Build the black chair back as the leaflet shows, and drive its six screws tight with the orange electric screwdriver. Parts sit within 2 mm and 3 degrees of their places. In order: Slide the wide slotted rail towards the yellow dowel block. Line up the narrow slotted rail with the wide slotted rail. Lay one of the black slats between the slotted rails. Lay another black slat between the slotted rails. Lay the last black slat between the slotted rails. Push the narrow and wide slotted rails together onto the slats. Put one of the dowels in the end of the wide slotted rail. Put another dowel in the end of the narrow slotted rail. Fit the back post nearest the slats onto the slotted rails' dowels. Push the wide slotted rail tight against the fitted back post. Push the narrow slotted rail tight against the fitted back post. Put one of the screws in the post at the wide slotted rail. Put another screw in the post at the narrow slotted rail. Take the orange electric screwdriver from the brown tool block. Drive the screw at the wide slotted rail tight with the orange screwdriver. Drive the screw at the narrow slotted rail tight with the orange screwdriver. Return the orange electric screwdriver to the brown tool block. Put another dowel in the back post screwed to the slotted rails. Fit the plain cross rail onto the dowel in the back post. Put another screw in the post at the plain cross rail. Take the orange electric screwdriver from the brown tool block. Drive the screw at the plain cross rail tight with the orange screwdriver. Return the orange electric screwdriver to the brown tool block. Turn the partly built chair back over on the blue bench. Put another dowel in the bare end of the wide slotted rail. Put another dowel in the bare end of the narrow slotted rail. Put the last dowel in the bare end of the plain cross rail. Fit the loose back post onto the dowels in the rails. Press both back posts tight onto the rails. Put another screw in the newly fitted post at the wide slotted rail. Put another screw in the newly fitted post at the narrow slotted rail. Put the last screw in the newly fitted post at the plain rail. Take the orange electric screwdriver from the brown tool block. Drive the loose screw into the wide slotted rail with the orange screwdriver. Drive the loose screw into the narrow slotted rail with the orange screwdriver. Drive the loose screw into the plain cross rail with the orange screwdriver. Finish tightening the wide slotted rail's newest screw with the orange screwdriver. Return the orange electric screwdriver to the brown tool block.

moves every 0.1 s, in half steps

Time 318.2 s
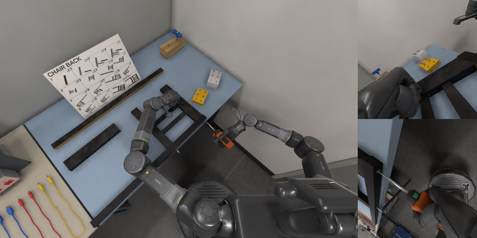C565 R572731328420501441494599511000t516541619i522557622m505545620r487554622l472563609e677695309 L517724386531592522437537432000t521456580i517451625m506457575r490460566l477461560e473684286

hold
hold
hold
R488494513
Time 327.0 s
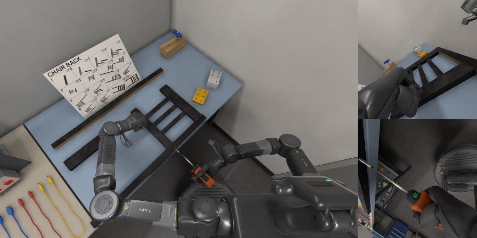C565 R539729276423500436495600506000t516541619i523557622m504545620r488550620l471563609e656700313 L472716343530594517435533432000t521456580i518453624m506457575r490460566l477461560e454667246

R491498506 L502528499
R490498506 L501532497
R490498506 L501522497
L503518497
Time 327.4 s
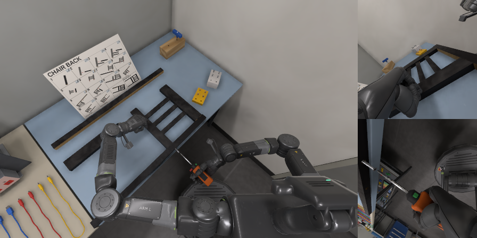C565 R537729277423500436495600506000t516541619i523557622m504545620r488550620l471563609e654700313 L472722343530594517435533432000t521456580i518453624m506457575r490460566l477461560e455668247

Ri497482493l500496500 L504516494
L506516493
L507524491i499499500
Rt503531483i503481493m500497498r500501500l502496499 L511530489
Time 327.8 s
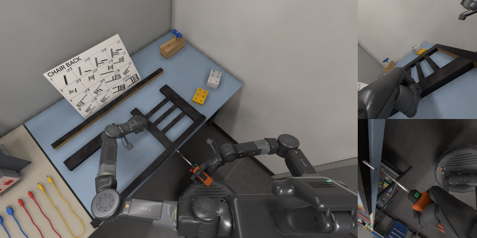C565 R537729277423500436495600506000t515541619i516557622m504545620r488549620l470561609e653700313 L472723343530594519435534432000t521456580i517452624m506457575r490460566l477461560e455668247

L511536489i499499500
L512538491i500499500
Rm501498499r500498499l501499500
hold
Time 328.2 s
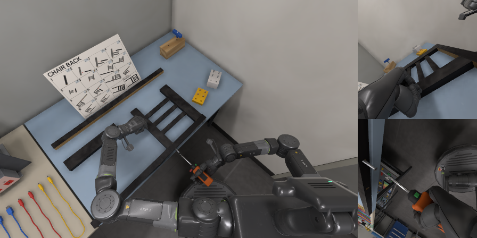C565 R537729277423500436495600506000t515541619i518557622m504545620r488550620l470560609e653700313 L473724343530593520436535432000t521456580i517452624m506457575r490460566l477461560e455668247

hold
hold
hold
R500496506
R498496507 Li500498500
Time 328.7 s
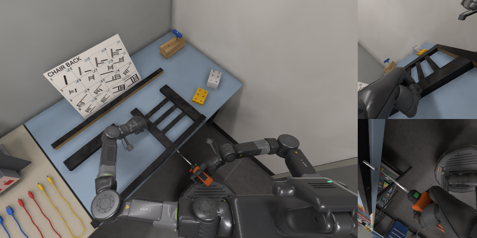C565 R537729278423500436495600506000t515541619i518557622m505545620r488549619l470561609e653700313 L473724343530593520436536432000t521456580i517452624m506457575r490460566l477461560e455668247

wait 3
Rr500500501
hold
R503498501 L512540491i499498500
R504498500t503531483r500502501 L510544492i499497500
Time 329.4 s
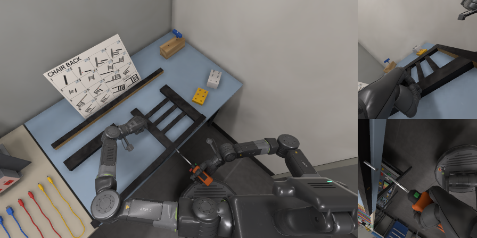C565 R536729278423500436495600506000t515541619i518557622m505545620r488550620l470561609e653700313 L473724343530593520436536432000t521456580i517452624m506457575r490460566l477461560e455668246

L510548492
R501498502 L512550491
Rr500499499
Li500499500
Li500499500
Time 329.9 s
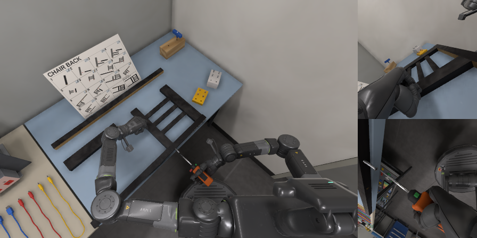C565 R537729277423500436495600506000t515541619i518557622m505545620r488551621l470561609e653700313 L472724342531593521436536432000t521456580i517450625m506457575r490460566l477461560e455668246

Rr500498499
Li500498500
hold
Rr500500501
hold
Li500497500
Rt502531483r500503501
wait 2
R500500506501500502500m500498499r500498499
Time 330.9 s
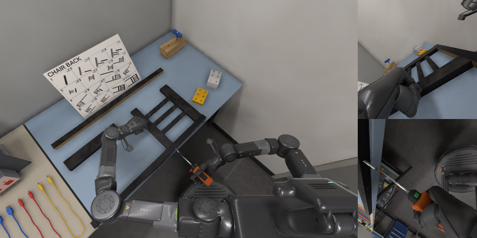C565 R537729277423500436495600506000t515541619i518557622m505545620r488553622l470561609e653700313 L472724342531593521436536432000t521456580i517450625m506457575r490460566l477461560e455668246

R498500507503500503500 Li499497500
R498500507503500503500r501497498
R498500505505500502500 Li499497500
R500500504503500503500 Li499496500
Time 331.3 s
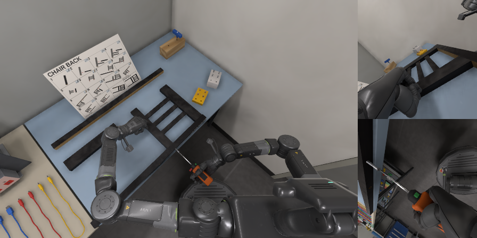C565 R536729278423500436492599509000t515541619i518557622m504545620r488550620l470561609e653700313 L472724342531593521436536432000t521456580i517450625m506457575r490460566l477461560e455668246

hold
hold
hold
R497500508
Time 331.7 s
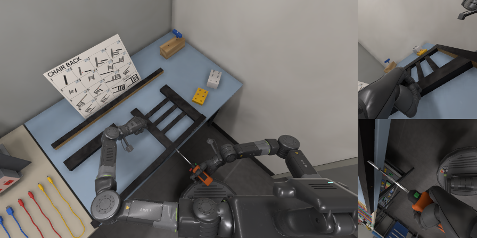C565 R536729278423499436491599509000t515541619i518557622m504545620r488550620l470561609e654701312 L472724342531593521436536432000t521456580i517450625m506457575r490460566l477461560e455668246

R494500511
R494498513r499501501
R494496511
R497496508
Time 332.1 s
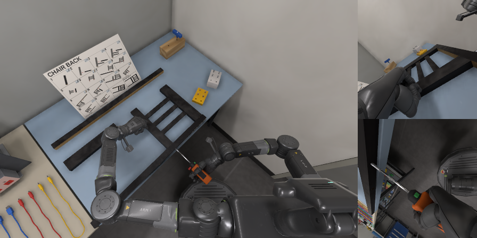C565 R535729280423499436491599509000t515541619i518557622m504545620r488551620l470561609e653701312 L472724342531593521436536432000t521456580i517450625m506457575r490460566l477461560e455668246

hold
Li499496500
hold
hold
R497500508
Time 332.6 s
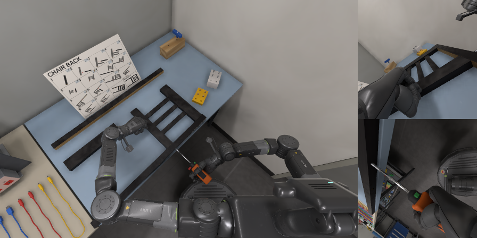C565 R535729280423499436491599509000t515541619i518557622m504545620r487551620l470561609e653700312 L472724342531593521436536432000t521456580i517449625m506457575r490460566l477461560e455668246

R494500511
R492498512
Rr500501501
R493498514
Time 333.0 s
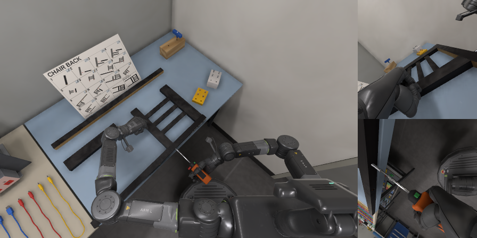C565 R535729280422499437491599509000t514541619i518557622m504545620r487551621l470561609e652701312 L472724342531593521436536432000t521456580i517449625m506457575r490460566l477461560e455668246

hold
R494498511r500501500
R492498512
R492498512
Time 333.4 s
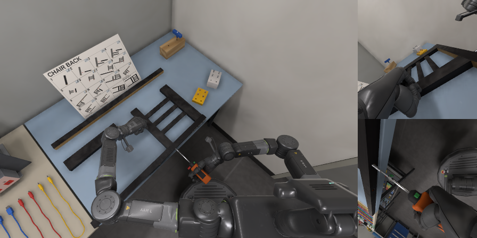C565 R534729280422500437492599509000t514541619i518557622m504546620r487553621l470561609e652700313 L472724342531593521436536432000t521456580i517449625m506457575r490460566l477461560e455668246

R493498514r501497498
hold
R493496514r501495498
Rr500498499
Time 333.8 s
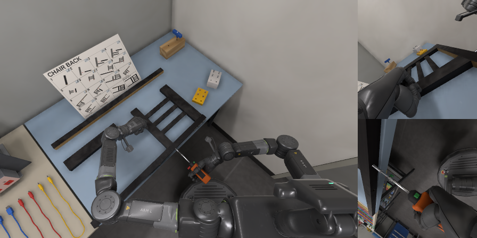C565 R534729281422500437492599510000t514541619i518557622m504546620r488550620l470561609e651700313 L472724342531593521436536432000t521456580i517449625m506457575r490460566l477461560e455668246

R493498514
Rr500500501l502497500 Li500497500
R493498514 Li500497500
hold
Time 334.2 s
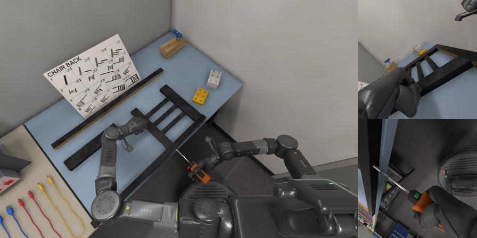C565 R534729281422500437492599510000t514541619i518557622m504546620r488550620l469561610e651700313 L472724342531593521436536432000t521456580i517449625m506457575r490460566l477461560e455668246

R493498514r500502501l502496499
hold
hold
Rt504531483r500499499l502498500
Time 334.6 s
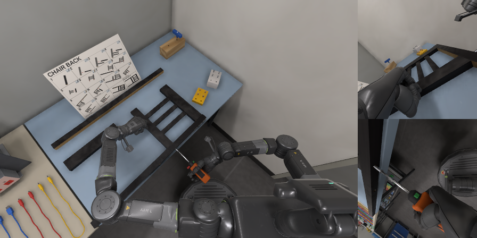C565 R533729281422500437492599510000t514541619i518557622m504546620r488552621l470560609e651700313 L472724342531593521436536432000t521456580i517449625m506457575r490460566l477461560e455668246

hold
hold
Rr500498499 Li500496500
R496498510
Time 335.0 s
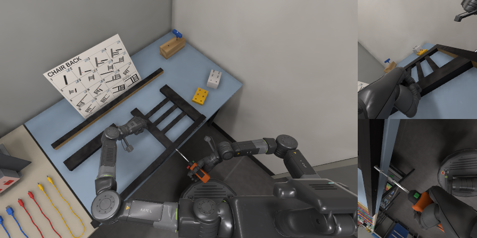C565 R533729281423500437492599510000t514541619i518557622m504546620r488551620l470561610e651700313 L472724342531593521436536432000t521456580i517449625m506457575r490460566l477461560e455668246

hold
hold
Rt504531482r500500501l503496499
hold
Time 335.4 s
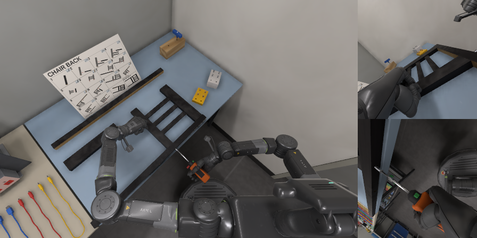C565 R533729282423501437492599510000t514541619i518557622m504546620r488550620l470561609e650700313 L472724342531593521436536432000t521456580i517449625m506457575r490460566l477461560e455668246

Rr500501501
Rr499503501l502498500
hold
Rr500501500
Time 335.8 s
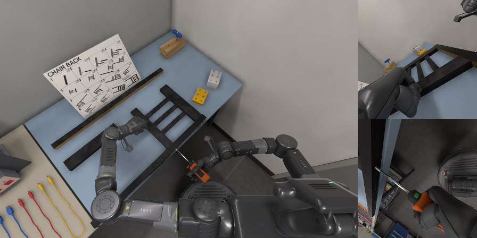C565 R533729282423501436492599510000t514542619i518557622m504546620r487553622l470561609e650700313 L472724342531593521436536432000t521456580i517449625m506457575r490460566l477461560e455668246

Rr501497499l501497500
hold
hold
hold
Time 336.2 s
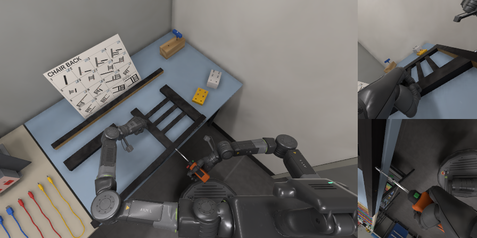C565 R533729282423501436492599510000t515542619i518557622m504546620r488551621l470561610e650700313 L472724342531593521436536432000t521456580i517449625m506457575r490460566l477461560e455668246

Rr500501500l502496499
hold
hold
Rr500498499
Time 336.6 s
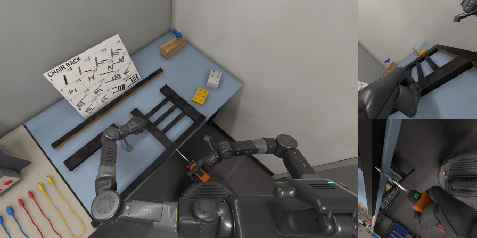C565 R533729282423501436492599510000t515542619i518557622m504546620r488552621l470560609e650700313 L472724342531593521436536432000t521456580i517449625m506457575r490460566l477461560e455668246

Rr500496498l501498500
R497498508
R494498511r500499500
R492498512m500497498r500502501l502497499
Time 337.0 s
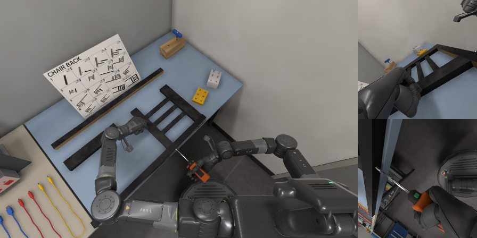C565 R533729282423501436492599510000t514542619i518557622m504546620r488549620l470561610e650700313 L472724342531593521436536432000t521456580i517449625m506457575r490460566l477461560e455668246

hold
R493498514
Rm501499500r500498499l501498500
R493496514
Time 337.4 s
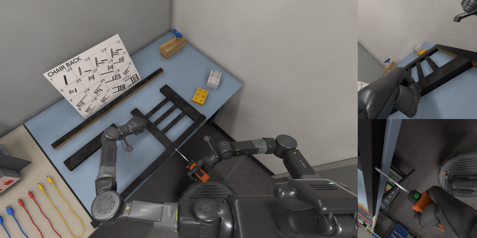C565 R532729282422501437493599510000t514542619i518557622m504546620r488551621l470560609e650700313 L472724342531593521436536432000t521456580i517449625m506457575r490460566l477461560e455668246

hold
Rm500495497r500500501
R491498514
Rr500502501l502497500
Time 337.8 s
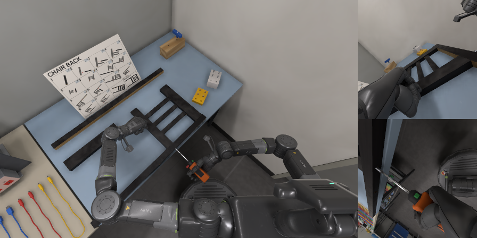C565 R532729282422501437493599510000t514542619i518557621m504545620r487551621l469561609e649700313 L472724342531593521436536432000t521456580i517449625m506457575r490460566l477461560e455668246

Rt507530484i502482494m501498499l504496499
hold
Rr501498499 Li500497500
R493496514i502481493r501497498l502498500
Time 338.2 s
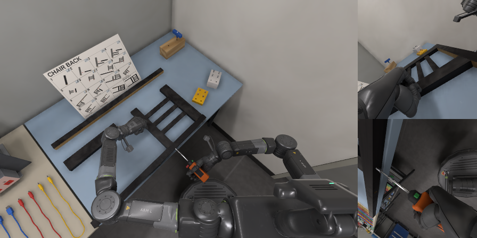C565 R532729282422501437493599510000t515541619i518558622m504546620r488552621l471560609e649700313 L472724342531593521436536432000t521456580i517449625m506457575r490460566l477461560e455668246

R493496514
R493496514
R491496514 Li500497500
hold
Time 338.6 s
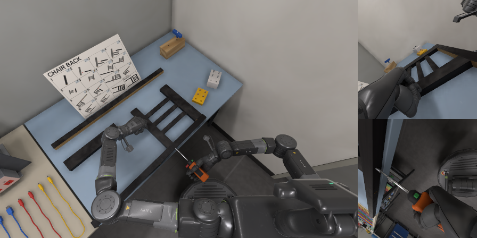C565 R532729283422501437493599510000t515541619i520557622m504546620r488550619l471561609e649700313 L472724342531593521436536432000t521456580i517449625m506457575r490460566l477461560e455668247

R493496514
Rm500497498r500500501l501496499 Li500498500
R493496514 Li500498500
L513548495i500498500
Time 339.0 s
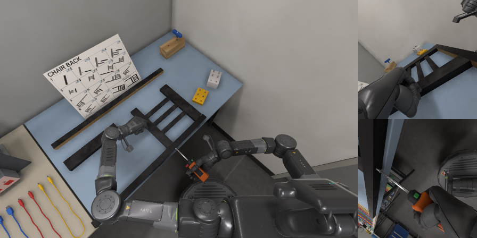C565 R532729283422501437493599510000t515541619i520557622m504545620r488551620l471561609e649700313 L472724342531593521436536432000t521456580i517449625m506457575r490460566l477461560e455668247

R492496512 Li500498500
R492496512t504530484r499500500l500498500
R492496512
Li500499500
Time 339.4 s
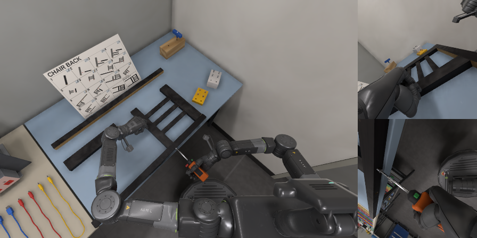C565 R531729283422502437493599510000t515541619i520557622m504545620r488551621l471561609e649700313 L472724342531593521436536432000t521456580i517448626m506457575r490460566l477461560e455668247

R492496512
hold
R492494512
hold
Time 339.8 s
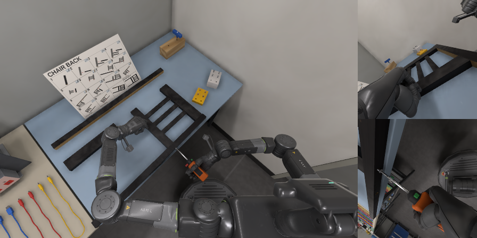C565 R531729284422502437494599511000t515541619i520557622m504545620r487551621l471561609e648700313 L472724342531593521436536432000t521456580i517448626m506457575r490460566l477461560e455668247

R492496512
R492496512
Li500500499
hold
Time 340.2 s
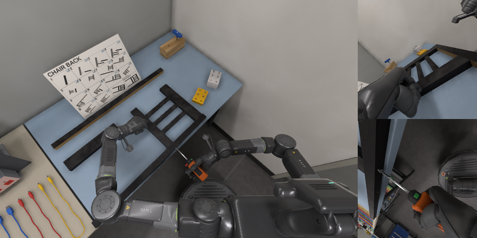C565 R531729284422502437494599511000t515541619i520557622m504545620r487551621l471561609e648699313 L472724342531593521436536432000t521456580i517448626m506457575r490460566l477461560e455668247

R492496512
hold
R492494512 Li500501499
hold
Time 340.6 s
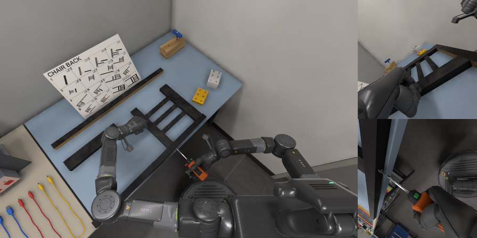C565 R531729284422502437494599511000t515541619i520557622m504545620r487551621l471561609e648699313 L472724342531593521436536432000t521456580i517448626m506457575r490460566l477461560e455668247

R491496510
R491496510
R492496512i500481493r501501500l499497500 Li501502499
hold
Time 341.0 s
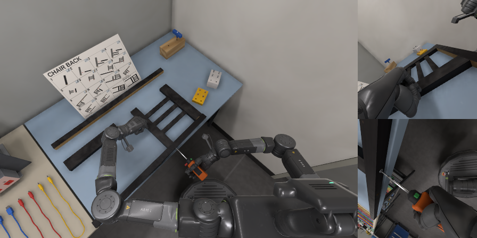C565 R530729285422502437494599511000t515541619i519557622m504545620r487551621l470561609e648699313 L472724342531593521436536432000t521456580i517448626m506457575r490460566l477461560e455668247

R492496512r501499500l500496500
Rr500497499l502495499
Rr500496498 Li501502499
Rr500499499
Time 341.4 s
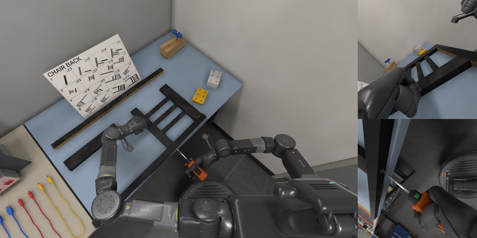C565 R530729285422502438493599511000t514541619i517557622m504545620r488550620l469560609e647699313 L472724342531593521436536432000t521456580i517448626m506457575r490460566l477461560e455668247

Li501503499
R491498510
hold
hold
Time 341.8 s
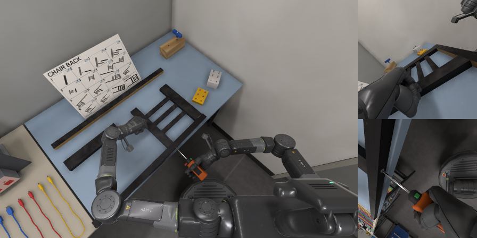C565 R530729285422502438493599512000t514542619i517557622m504545620r488550620l469560609e647699313 L472724342531593521436537432000t521456580i517449625m506457575r490460566l477461560e455668247

hold
R493498509
hold
hold
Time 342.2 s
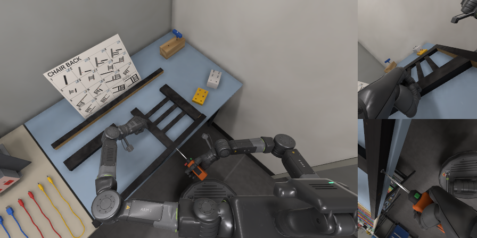C565 R530729285422502438493599512000t514541619i517557622m504545620r488550620l469560609e647699313 L472724342531593521436537432000t521456580i517449625m506457575r490460566l477461560e455668247

Rt504530484l502497500 Li501503498
hold
hold
Li501504498
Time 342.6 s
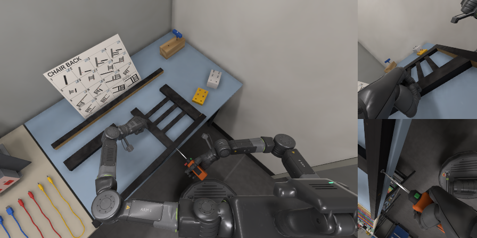C565 R530729285422502438493599512000t514542619i517557622m504545620r488550620l469560610e647699313 L472724342531593521436537432000t521456580i517449625m506457575r490460566l477461560e455668247

hold
hold
Ri503480493l503495499
R493496509
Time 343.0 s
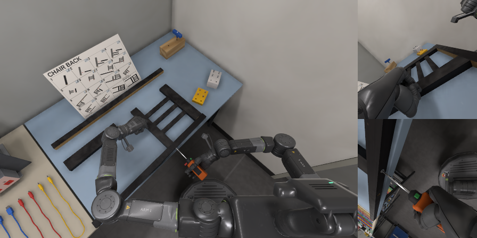C565 R530729285422503437494599513000t514542619i518558622m504545620r488550620l469560610e647699314 L472724343531593521436537432000t521456580i517449625m506457575r490460566l477461560e455668247

R491496510
R490494513t506530484i500481493m501498499r500498499l503495499
Li501504498
Li501504498
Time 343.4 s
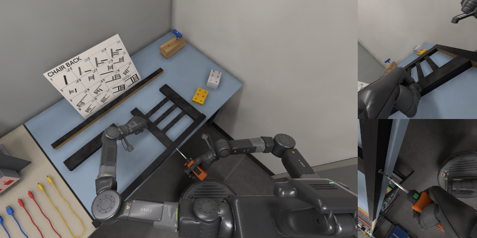C565 R530730285422503437495599511000t517541619i523557622m505545620r488549619l473561609e647699313 L472724343531593521436537432000t521456580i517449625m506457575r490460566l477461560e455668247

Rl500496499 Li501504498
hold
R490490513
Ri496482493l499497500
hold
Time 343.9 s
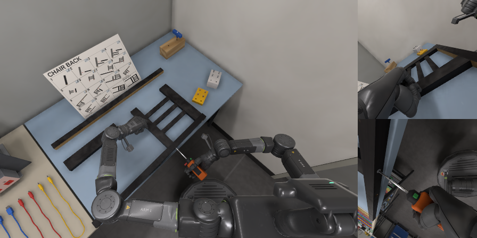C565 R530730285422503437496599510000t517541619i524557622m505545620r488549619l474562609e647699313 L472724343531593521436537432000t521456580i517449625m506457575r490460566l477461560e455668247

hold
hold
Li501505498
hold
R489492515
hold
R490490513
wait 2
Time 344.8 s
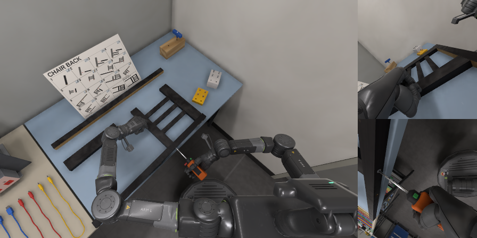C565 R530730285422503437495599510000t517542619i524557622m505545620r488549619l473563609e647699313 L472724343531593521436537432000t521456580i517449625m506457575r490460566l477461560e455668247

hold
hold
R489492515
hold
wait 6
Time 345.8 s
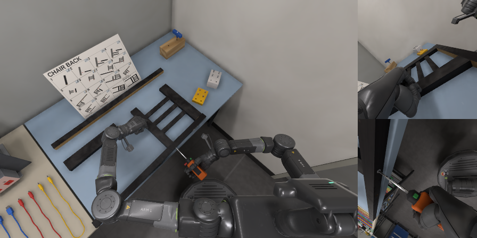C565 R530730285422503437495599510000t517542619i524557622m505545620r488549619l473563609e647699313 L472724343531593521436537432000t521456580i517449625m506457575r490460566l477461560e455668247

R488490513 Li501505498
hold
hold
R489490515
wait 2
